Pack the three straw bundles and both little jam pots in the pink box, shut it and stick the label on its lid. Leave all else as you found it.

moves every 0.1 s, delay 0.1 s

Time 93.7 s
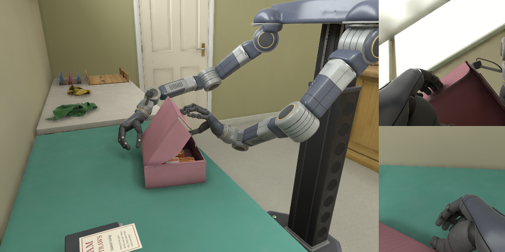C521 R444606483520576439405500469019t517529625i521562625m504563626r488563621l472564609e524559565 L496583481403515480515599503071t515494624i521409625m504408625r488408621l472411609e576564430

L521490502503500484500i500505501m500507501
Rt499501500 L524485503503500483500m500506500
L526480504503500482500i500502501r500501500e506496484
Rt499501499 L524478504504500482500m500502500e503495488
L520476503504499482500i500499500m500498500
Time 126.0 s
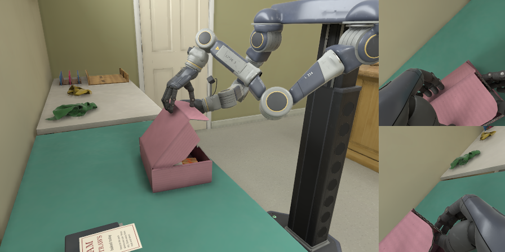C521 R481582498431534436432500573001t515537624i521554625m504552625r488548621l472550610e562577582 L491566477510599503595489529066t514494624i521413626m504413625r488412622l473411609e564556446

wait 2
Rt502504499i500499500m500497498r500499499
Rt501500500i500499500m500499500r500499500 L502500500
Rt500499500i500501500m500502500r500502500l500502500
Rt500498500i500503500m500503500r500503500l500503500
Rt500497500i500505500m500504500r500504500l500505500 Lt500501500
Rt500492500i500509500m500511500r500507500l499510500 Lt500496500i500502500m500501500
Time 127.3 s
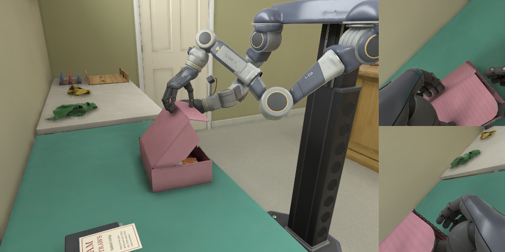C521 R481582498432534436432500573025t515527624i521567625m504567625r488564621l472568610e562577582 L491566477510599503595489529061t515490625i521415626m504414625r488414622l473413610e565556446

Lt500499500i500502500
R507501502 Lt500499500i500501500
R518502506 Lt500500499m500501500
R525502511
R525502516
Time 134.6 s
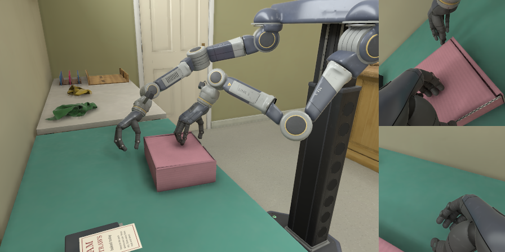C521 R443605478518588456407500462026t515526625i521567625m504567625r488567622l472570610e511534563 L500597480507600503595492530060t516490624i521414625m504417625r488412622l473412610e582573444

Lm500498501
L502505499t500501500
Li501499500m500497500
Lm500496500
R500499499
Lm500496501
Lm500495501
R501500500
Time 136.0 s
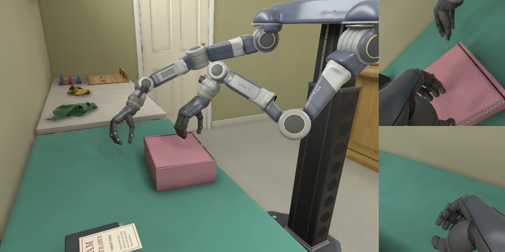C521 R438599481519589459410499457019t515530625i521564625m504564625r488564622l472565610e510533562 L499590475503600500595497531047t515484624i521422625m504422625r488423622l473422609e580572442

R512487508505485506500t500504499 L494496448495497516500i500503500m500500499
R516490508505485506500t500499500i500499500e501495510 L493501447495497515500i500501500m500502500
R517492509505484506500e502494511 L492503447495498514500t500497500i500502500
R518492509505484507500e503495513 L492504448495498514500t500499500i500499500
R520491509505485507500e504494515 L492504448495498513500t500501500i500499500
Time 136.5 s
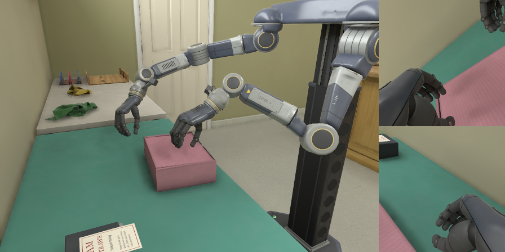C521 R445593486518595473427495432015t515532624i521562625m504563625r488563622l472565610e511530568 L494588446476597491590526534041t515481624i521426625m504425625r488424622l473422609e595579434

R521489509505486506500 L492503447495499512500t500501500i500499500
R522488508506486506500 L493503447496499511500
R522488507506485507500 L493504447497499510500
R521490507506485506500 L494505447497498509500
R519492509507485505500 L495505447496498509500
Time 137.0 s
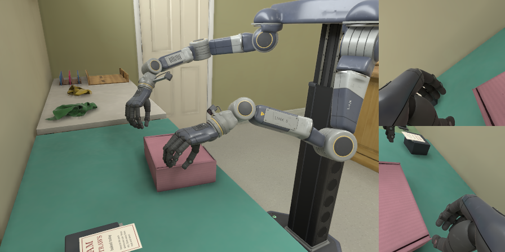C521 R456588492510599488449494414016t515532624i521562625m504563625r488563622l472565610e513526577 L489590416457589482582546533042t515482624i521424625m504425625r488424622l473422609e607583431

R518494510507485505500e503491508 L495505447497499508500
R517496510505485505500e503494508 L495505447497499507500e501493481
R516497511504485506500e504499508 L496505447497499507500
R512498508503489505500e504499507 L495505447498500506500
R506499504 L493506448498501506500
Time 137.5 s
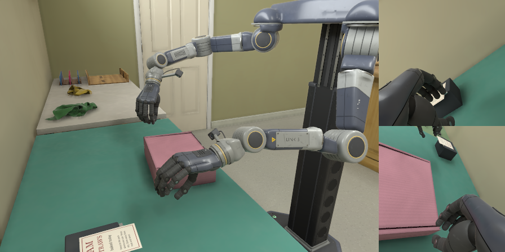C521 R464585498501600499476500403016t515532624i521562625m504563625r488563622l472565610e516522583 L486594386446581477574559532042t515482624i521424625m504425625r488424622l473422609e609580423

R502500500500499500500 L490508454498501505500
R501500500 L487511465499501503500
L488508478499500502500
L495503491
hold
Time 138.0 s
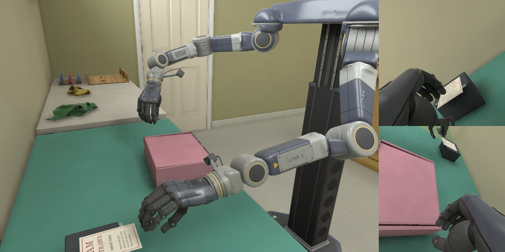C521 R465586498500600500478500402016t515532624i521562625m504563625r488563622l472565610e516522584 L479598366441577475571564529042t515482624i521424625m504425625r488424622l473422609e603570409

hold
hold
hold
hold
L501500502
hold
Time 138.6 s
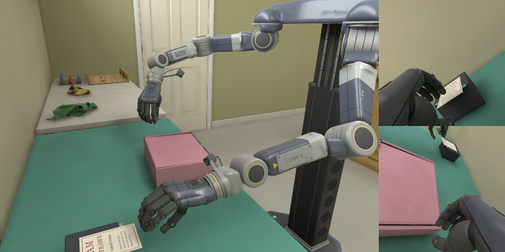C521 R465585498500600500478500402016t515532624i521562625m504563625r488563622l472565610e516522584 L479598366441577475571564529042t515482624i521424625m504425625r488424622l473422609e603570409

hold
hold
hold
L495501498t500495500i500505500m500505500r500506500l500504500
L489503495
L487503495t500495500i500505500m500505500r500506500l500504500
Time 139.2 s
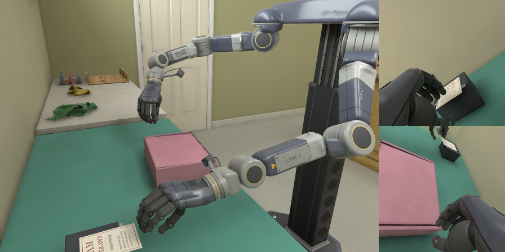C521 R465585498500600500478500402016t515532624i521562625m504563625r488563622l472565610e516522584 L478599366441577475571564529037t515479625i521427625m504428625r488427622l473424609e602569409

L488502495t500495500i500505500m500505500r500506500l500504500
L490501495t500496500i500505500m500505500r500506500l500504500
L491501496t500495500i500505500m500505500r500506500l500504500
L491500497t500495500i500505500m500505500r500506500l500505500
L492499497t500495500i500505500m500505500r500506500l500505500
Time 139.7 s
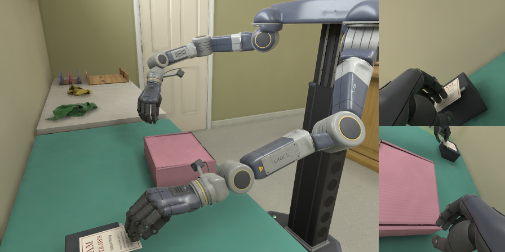C521 R465585498500600500478500402016t515532624i521562625m504563625r488563622l472565610e516522584 L471600363441577475571564529022t515472625i521435625m504436625r488436622l473430609e593563407

L496499498t500495500i500505500m500505500r500506500l500505500
Lt500495500i500505500m500505500r500506500l500506500
Lt500495500i500505500m500505500r500506500l500506500
Lt500495500i500505500m500505500r500506499l500506500
Lt500494500i500506500m500501500l500506500
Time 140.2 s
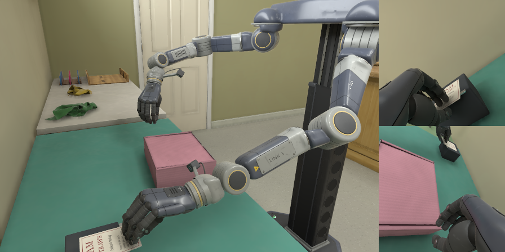C521 R465585499500600500478500402016t515532624i521562625m504563625r488563622l472565610e516522584 L469600362441577475571564529008t515466625i521443626m504442626r487446622l472440610e590560407

Li500506500m500500499l500506500
Lt500493497i500503498m500504498r500501500l500506500
Lt500490496i500504497
hold
L501501501m500503499
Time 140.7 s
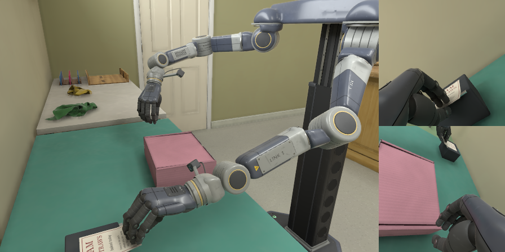C521 R465585499500600500478500402016t515532624i521562625m504563625r488563622l472565610e516522584 L469600362440576475571565529004t515463624i521445625m504444625r487448622l472448610e590560407

L503497501
L505491502t501491498i499505499r500502499
L507483503t501493498i499506498m500504498r501503499
L510476504t501493498i499507498r501504498
L511472505t501493497i500508497m500503499r500502499
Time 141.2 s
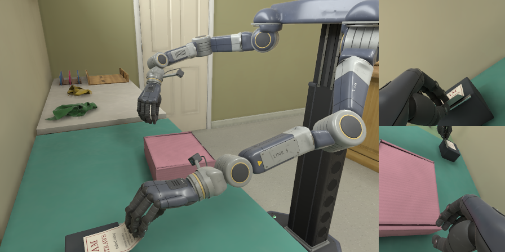C521 R465586498500600500478500402016t515532624i521562625m504563625r488563622l472565610e516522584 L471595363441577475571564529000t515458623i521446625m504446625r488449621l472448610e593562406

L512470505t501492497i500508497m500503499
L511470505t501491497m500504499
L511470505t501489496
L511471505t501488495i499508496m501504498l500501500
L510474504i499509496
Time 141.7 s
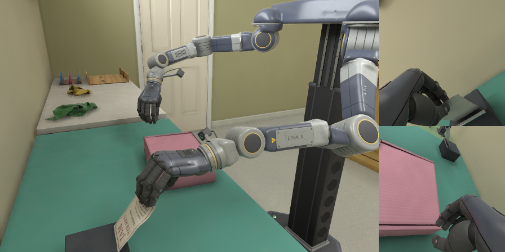C521 R465585498500600500478500402016t515532624i521562625m504563625r488563622l472565610e516522584 L477578365441577475571564529000t515458623i521447625m504447625r487451621l472448610e601564404

L506484502
hold
L501499500
hold
L502499503
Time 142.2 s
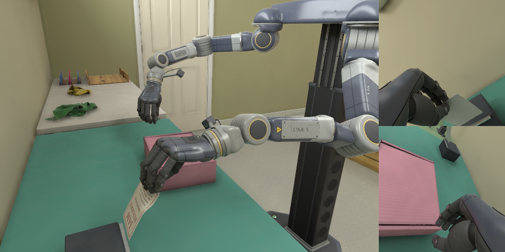C521 R465585498500600500478500402016t515532624i521562625m504563625r488563622l472565610e516522584 L478573366441577475571564529000t516458623i521447625m504447625r487451621l472449610e603564402

L503500518500501501500
L503499534499502502500
L504499547499502503500
L505499553499501503500e503524531
L505499554499501503500
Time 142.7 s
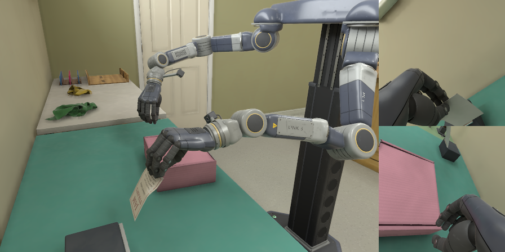C521 R465585498500600500478500402016t515532624i521562625m504563625r488563622l472565610e516522584 L479573383438574476569567527000t516458623i521447625m504447625r487451621l472449610e604571410

L505499554499502503500
L505500555499502503500
L505500554499502503500
L505500554499502504500
L505500554499502504500
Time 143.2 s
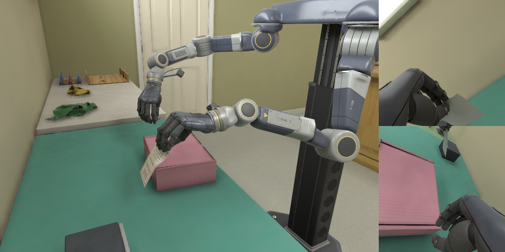C521 R465585499500600500478500402016t515532624i521562625m504563625r488563622l472565610e516522584 L481572413433570476566571523000t516458623i521447625m504447625r487451621l472449610e607582428

L506501554499502503500
L507500554498502503500
L507498554498502503500
L506496554499502503500e497500507
L504495554499502503500
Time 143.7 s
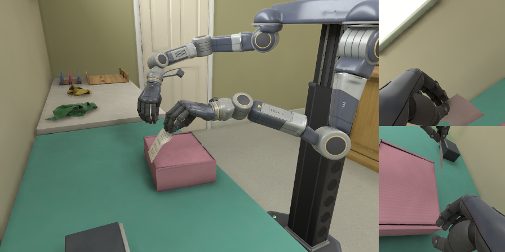C521 R465585499500600500478500402016t515532624i521562625m504563625r488563622l472565610e516522584 L483572444428565477563576519000t516458623i521447625m504447625r487451621l472449610e609586441

L504497551499502503500
L508507542500502503500
R502499497 L513518530500501502500
R507500485 L516524517t501489496m500505498
R511502473 L517524507
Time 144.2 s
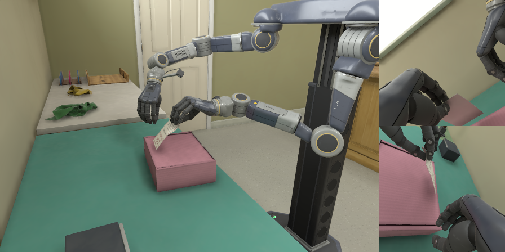C521 R465586498500600500478500403016t515532624i521562625m504563625r488563622l472565610e516522584 L487576467424562478559579517000t516458623i521447625m504447625r487451621l472449610e608586444

R514503465e490497481 L516522503
R514504463e488495476 L515520503
R514503462e489496475 L513517503
R515503463500501500500e490497474 L511515503
R515503463e491498473 L510515502
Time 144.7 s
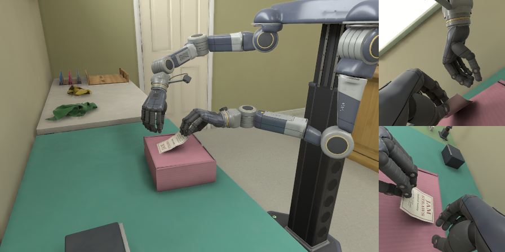C521 R472588478500600500478500403016t515532624i521562625m504563625r488563622l472565610e511520573 L495588469424562478559579517000t516458623i521448624m504447625r487451621l472449610e618588447

R514504464e492499472 L509514501
R511509472e495502478 L506513501
R508513483 L504510501
R505514492 L503506501
R502513498
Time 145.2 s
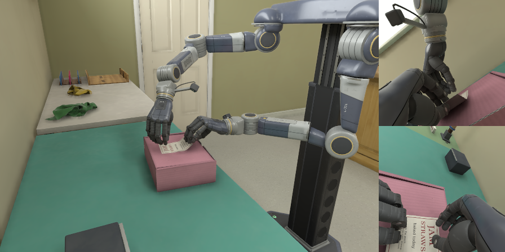C521 R478593463500600500477500403016t515532624i521562625m504563625r488563622l472565610e507521560 L498595470424562478559579517000t516458623i521448624m504447625r487450621l472449610e622588448

R502514500
R502513500
R502507500 Lr501502499
hold
hold
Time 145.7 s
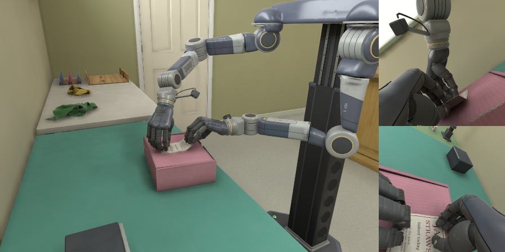C521 R478598463500600499477499403016t515531624i521562625m504562625r488563622l472565610e508524559 L498595470424562478559579517000t516459623i521448624m504447625r488450621l472449610e622588448

Rt499500500i501501500
hold
L500500498
Ri500501501
hold
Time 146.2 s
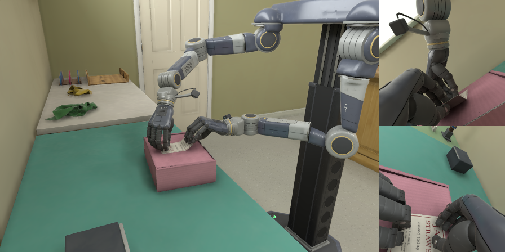C521 R478598463500600500477500403016t515531624i521562625m504562625r488563622l472565610e508525559 L498595470424562479560579516000t516459623i521448624m504448625r488450621l472449610e622588448

hold
R501505501m500501501
L500499498t500491497i499506498m500503498
Rt499501501 L500498498t500497499i500502499m500501499r500501500
R501506501i500502501 L500497498t500501500i500499500m500499500r500499500l500499500
Ri500502500 L500494499t500502500i500498500m500498500r500497500l500497500
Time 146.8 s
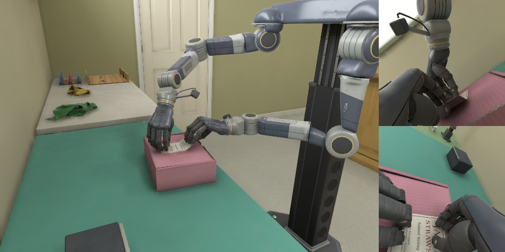C521 R478597463500600499477499403016t515531625i521562626m504562625r488563622l472565610e508525559 L498595470424562479560579517000t516459624i521448625m504447624r488450621l472449610e622588448

Rt499500500i500502500 L500492499t500503500i500497500m500497500r500496500l500496500
L501493500t500504500i500496500m500495500r500495500l500495500
Ri499500500 L502495501t499508500i500493500m500493500r500491500l500490500
L509496503t498508501i500494501m500494501r500492501
L517497505t498507500r500494501l500494500
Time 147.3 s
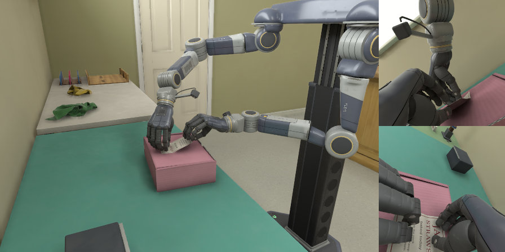C521 R478597463500600500477500403016t516531625i521563625m504562625r488563622l472565610e508525559 L498592469425562478559579517012t516467624i521441624m504440624r488441621l472440610e622588448

Rm500502501 L522498507i500498501l500497500
Rt495501499i501501500 L523496508i500499500
Rt494501499 L522488507
R499505502t493501499m500502500 L520480503
R502498503 L517477486501501497500t499500500
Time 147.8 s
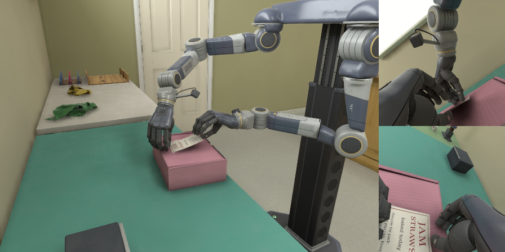C521 R478597463500600500477500403015t515532624i521562625m504561625r488563622l472565610e508524559 L508588472424562478559579517019t515472624i521438625m504438625r488437622l472436610e630588450

R507490504t498499500i500500501e499490504 L513477467501500495500t499499500
R519491505t502499500i500499500e500486509 L512476459501500494500t499498500
R530498508m500499500e501488511 L512477456502500494500t500498500
R522507506e501497506 L512478455502500494500t500498500
R508512502 L511479456501500494500t501498500
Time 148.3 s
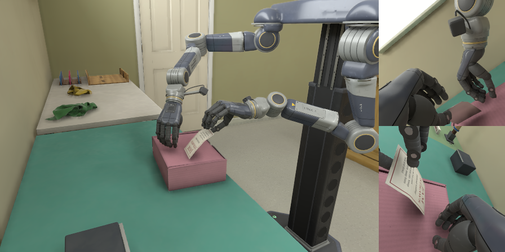C521 R487596466500600500477500403016t514531624i521562625m504563625r488563622l472565610e508519563 L515576453431570481567572519018t514470624i521438625m504438625r488437622l472436610e641587455

R501510500 L509482461501500495500
R501504500t501500501 L507485469501500496500
R502496501t501502500i499500500 L504492483
R507490502t501506499i500498500m500499500 L501498495500500499500
R519491505t500499500i500501500m500501500
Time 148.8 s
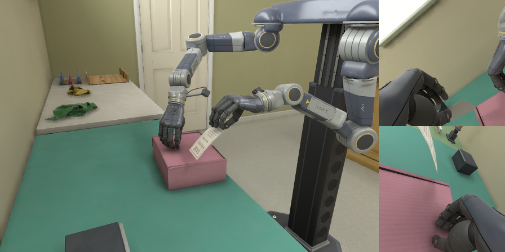C521 R488597466500600500477500403015t515532624i521561625m504562625r488563622l472565610e508520563 L519569437436575482572566520016t515469624i521438625m504438625r488437622l472436610e638587456

R530498509m500501500e501485507 L502499501
R523507507m500501500e501495504 Lt501500501
R509512502t500499500e500506499 Lt501501501e499500500
R501510500
hold
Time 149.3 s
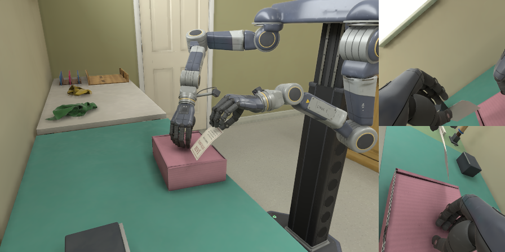C521 R497598469500600499477499403016t515531624i521562625m504562625r488563622l472565610e508517566 L519569437436575482572566520017t515469625i521438625m504438625r488437622l472436610e639587456

hold
hold
Rt500501501i500501501m500500501 Lt499500499
hold
hold
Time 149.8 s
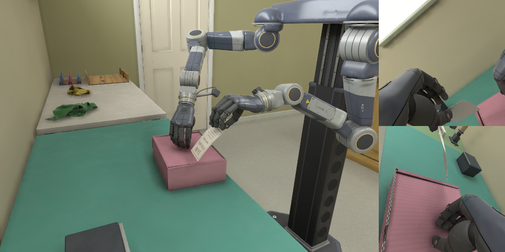C521 R497598469500600500477500403016t515531624i521562625m504562625r488563622l472565610e508517566 L519569437436575482572566520017t515470625i521438625m504438625r488437622l472436610e638587456

R500494501t500491500i500510500m499509500r500508500l500508500 Lt500508500i500492500m500492500r500492500l500492500
R500482502t500480500i500517500m499515500r500517500l500513500 Lt500519499i500484500m500484500r500487500l499485500
R499471505t500483500i500517500m500516500l500513500e502483509 Lt500527499i500480500m500485500r500481500l501481500e499500500
R499468511t500491500i500509500m500509500l500509499e505481515 Lt500524498m500486500r500485500l501486499
R497471520i500502500e508486521 Lt500516498e500500500
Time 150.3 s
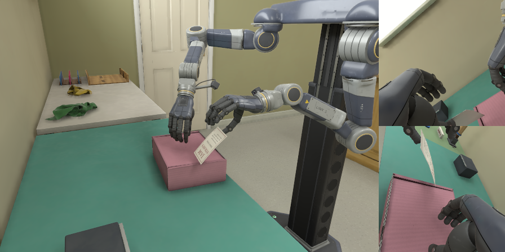C521 R496589471500600500477500403049t515514625i521579626m504578626r488578622l472578610e509512568 L519569437436575482572566520056t515492624i521420625m504422625r488421622l472417610e638587456

R493475527e511492527 Lt501508499
R491479531e513493528 Lt501502500l500499500
R491482533 Lt501497501
R491481533 Lt500495501
R492481531 Lt499494501
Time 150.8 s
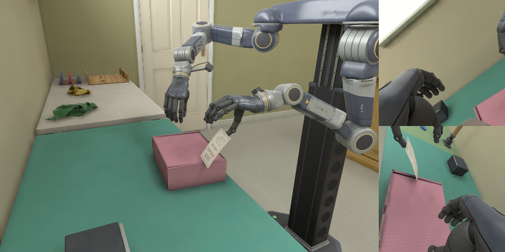C521 R491577487500600500477500403051t515513625i521579626m504580625r488580622l472581609e515507583 L519569437436575482572566520070t516501623i521416625m504416625r488415622l472413609e638587456

R493484527e514497520 Lt499494500
R495488521 Lt499494500
R498493511 Lt500495500
R500498503 Lt500496501
hold
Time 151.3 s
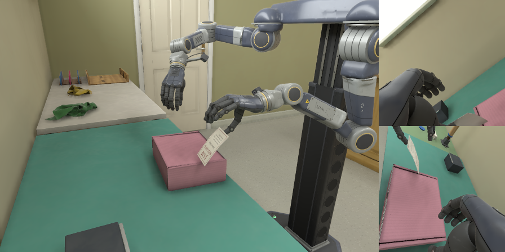C521 R488570498500600500477500403051t515513625i521579626m504580625r488580622l472581609e522506594 L519569437436575482572566520061t515492624i521416625m504416625r488415622l473413609e638587456

hold
hold
hold
L502499500
L503499500
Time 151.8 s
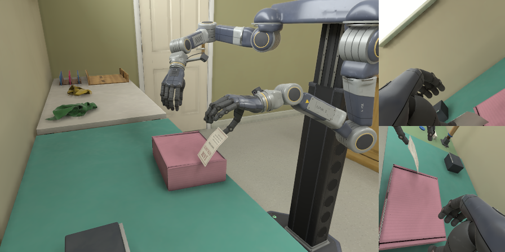C521 R488570498500600500477500403051t515513625i521579626m504580625r488580622l472581609e522506593 L519569437436575482572566520059t515490624i521416625m504416625r488415622l473413609e638587456

Lt500501500
L501500500
L501500500
Lt499501500
hold
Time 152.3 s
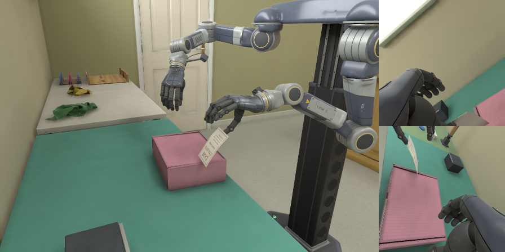C521 R488571498500600500477500403051t515513625i521579626m504580625r488580622l472581609e522506593 L519569437436575482572566520060t515491624i521416625m504416625r488415622l473413609e639587456

hold
hold
hold
Lt500501500
Rt500509500i500492500m500492500r500492500l500491500 L497499505t501500500i500508500m500508500r500508500l500508500
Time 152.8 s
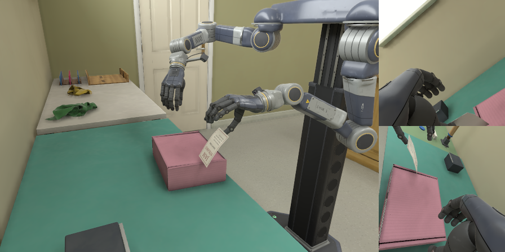C521 R488571498500600500477500403051t515513625i521579626m504580625r488580622l472581609e522506593 L520569437436575482572566520060t514491624i521416625m504416625r488415622l473413609e639587456

Rt500513500i500488500m500488500r500488500l500486500 L489497517498499501500i500512500m500512500r500512500l500512500
Rt500513500i500487500m500488500r500488500l500487500 L483496527496498502500i500512500m500512500r500512500l500512500
Rt500503499i500498500m500499500l500495500 L480496531496497502500t500496500i500498500m500497500r500503500l500502500
Rt501507498i500496499m500498499r500494500l500496500 L478497532497498502500t500490500i500497500m500495500
Rt500503500m500497500 L477498532498499503500t501484499i499501499m500497499
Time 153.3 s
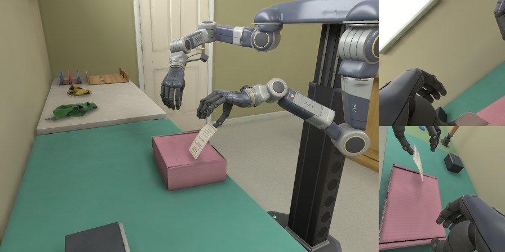C521 R488571498500600500477500403028t515526625i521568626m504569625r488566622l472567609e522506593 L511567449435572476570569519050t515489624i521425625m504424626r488427622l472425609e631588451

Rt500505499i500495499m501497499 L477500531499499503500t501485498i499505499m500502499r500499500
Rt500506498i500495499m501498499 L476501531499500503500t501484497i500510499m500508499r500501500l500501500
R499503495500498500500t500501500i500499500m500498500 L480505529t500489498i500509499m500509499r500508500l500508500
R494510486500494500500i500502501m500500501 L488513524500500502500t500492498i500508499m500508499r500509500l500509500
R491517477500491500500t500503500i500501500m500499500 L496519517t500494499i500507499m500506500r500509500l500509500
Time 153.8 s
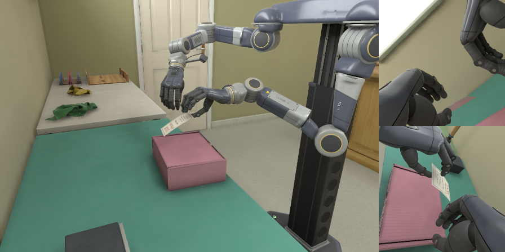C521 R487572496500600500479500402016t515532623i521562625m504565625r488563622l472565609e521507593 L498569466432569474566572518019t516467622i521435624m504431624r488430622l472428609e613587447

R490519474500490501500t500500501i500499500m500498500 L505521509t499510503i500495501m500499501r500498500l500498500
R491519473500490501500t500501500i500499500m500499500 L511520505t498514504i500493502
R495518471500490500500t500498501m500499501e485516470 L514518504t499515503m500497501
R500516470500490500500m500499500 L514516504t499509501
R505514470500491501500 L512515503
